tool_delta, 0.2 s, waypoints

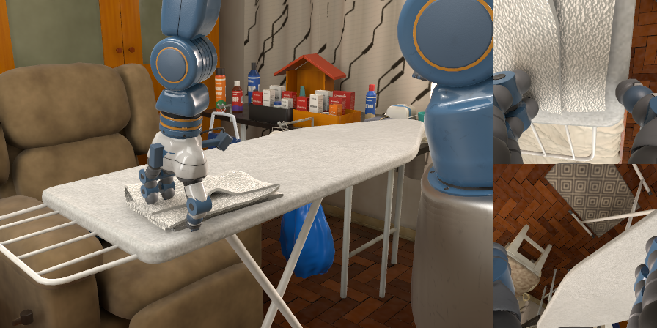R 399 87 934, 0 100 0, -100 0 0, 115, tips 0 -72 116, 15 70 117, -15 70 117. L -110 262 705, -12 98 14, 63 19 -75, 71, tips 0 48 116, 15 -47 117, -15 -46 118. Camera 1179, 0 28 96, 100 1 0

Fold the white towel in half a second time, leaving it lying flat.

L500501504500500500504t500501500i500499500m500499500
